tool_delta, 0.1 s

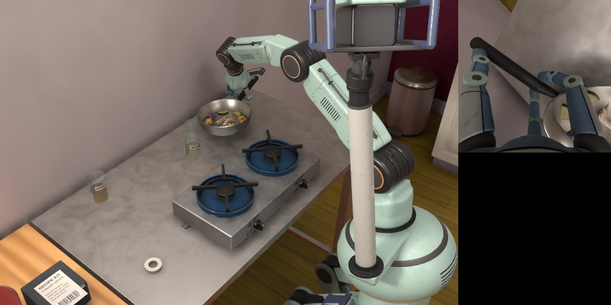R 42 1063 1708, 19 91 36, -42 41 -81, 63, tips 0 -88 145, 13 7 143, -14 7 144. Base. Camera 1137, -1 62 79, 100 1 0

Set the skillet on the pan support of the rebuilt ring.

R501500498497500500485t500511505i486492490m514492491 B500500500
